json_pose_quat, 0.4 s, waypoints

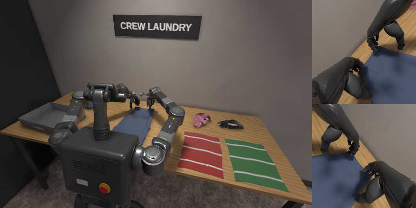R 707 -30 80, -7 5 -100, 90 42 -4, 73, tips 15 3 124, 21 90 125, 4 91 125, -13 91 122, -27 90 109. L 699 101 79, -6 -5 -100, -93 36 4, 75, tips 15 -2 125, 21 -92 125, 4 -92 126, -12 -92 122, -27 -90 109. Base. Camera -319 -316 733, 85 19 -50, 23 -97 2
{"right": {"position": [0.707, -0.030, 0.080], "rotation": [0.042, -0.536, -0.843, -0.004], "gripper": 0.073, "thumb": [0.015, 0.003, 0.124], "index": [0.021, 0.090, 0.125], "middle": [0.004, 0.091, 0.125], "ring": [-0.013, 0.091, 0.122], "little": [-0.027, 0.090, 0.109]}, "left": {"position": [0.699, 0.101, 0.079], "rotation": [0.041, 0.566, -0.823, 0.003], "gripper": 0.075, "thumb": [0.015, -0.002, 0.125], "index": [0.021, -0.092, 0.125], "middle": [0.004, -0.092, 0.126], "ring": [-0.012, -0.092, 0.122], "little": [-0.027, -0.090, 0.109]}, "base": [0.000, 0.000, 0.000]}

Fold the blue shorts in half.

{"right": {"position": [0.706, -0.029, 0.081], "rotation": [0.040, -0.536, -0.843, -0.005], "thumb": [0.015, 0.002, 0.124], "ring": [-0.013, 0.092, 0.122], "little": [-0.027, 0.093, 0.108]}, "left": {"position": [0.698, 0.102, 0.081], "rotation": [0.040, 0.566, -0.823, 0.004], "little": [-0.028, -0.093, 0.107]}, "base": [0.052, 0.000, 0.006]}
